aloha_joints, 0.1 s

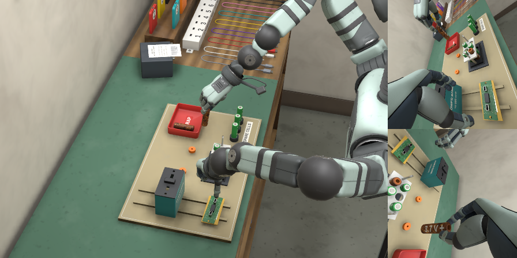R joints 139 22 45 112 26 4 -65, 533 -57 1038, 35 -17 -92, 53 85 4, 6, tips 13 27 104, 13 52 105, 6 37 53, -8 35 48. L joints 148 47 25 117 20 -19 -75, 467 194 998, 0 0 -100, -57 82 0, 60, tips 12 -3 105, 20 -75 105, 5 -76 105, -9 -34 55. Torso joints 721. Base. Camera 265 1357 2236, 16 -73 -66, -97 -23 2
[2.578, 0.820, 0.436, 2.043, 0.348, -0.335, -1.307, 0.74, 0.012, -0.003, 0.105, 0.020, -0.075, 0.105, 0.005, -0.076, 0.105, -0.009, -0.034, 0.055, 2.433, 0.390, 0.778, 1.962, 0.452, 0.069, -1.137, 0.07, 0.013, 0.027, 0.104, 0.013, 0.052, 0.105, 0.006, 0.037, 0.053, -0.008, 0.035, 0.048, 0.721, 0.000, 0.000, 0.000]

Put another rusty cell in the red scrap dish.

[2.580, 0.822, 0.434, 2.044, 0.349, -0.335, -1.309, 0.75, 0.012, -0.003, 0.105, 0.020, -0.075, 0.105, 0.005, -0.075, 0.105, -0.009, -0.034, 0.055, 2.409, 0.520, 0.669, 1.896, 0.285, -0.010, -1.529, 0.00, 0.014, 0.040, 0.100, 0.015, 0.039, 0.101, 0.006, 0.038, 0.053, -0.008, 0.036, 0.047, 0.721, 0.000, 0.000, 0.000]
